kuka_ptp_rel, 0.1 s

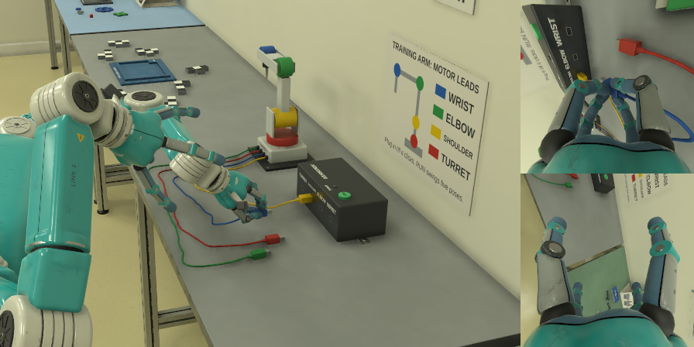R joints 84 84 -8 118 106 -92 107, 377 -263 398, 69 44 -58, 66 -71 25, 126, tips 0 -73 123, 72 0 123, 0 72 123, -72 0 123. L joints 84 50 -72 112 -138 93 -45, 574 195 66, 71 22 -66, -29 -76 -57, 7, tips 0 16 121, 4 0 116, 0 -5 116, -19 0 122. Torso joints 335. Base. Camera 314 -1293 848, 16 89 -42, 99 -17 1

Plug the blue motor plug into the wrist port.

L: PTP_REL {A1 0.95, A2 -2.52, A3 -0.54, A4 -5.29, A5 0.08, A6 -1.95, A7 -2.62}
L: GRIP(0.0)
